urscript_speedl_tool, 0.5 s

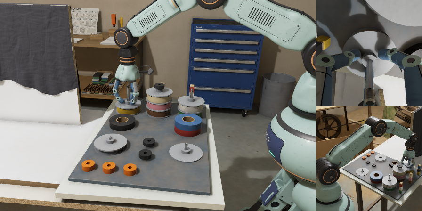R -112 439 1045, 1 100 0, -37 0 -93, 36, tips 0 -26 146, 22 13 146, -23 13 147. Base. Camera 554, 1 41 91, 100 -2 0

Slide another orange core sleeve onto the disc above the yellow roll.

speedl(in_tool([-0.001, 0.000, -0.060, 0.00, 0.00, 0.00]), a=5)
rq_move(178)
set_thumb([0.000, -0.005, 0.000])
set_index([0.005, 0.001, 0.000])
set_middle([-0.005, 0.003, 0.000])
set_base([0.000, 0.000, 0.000])
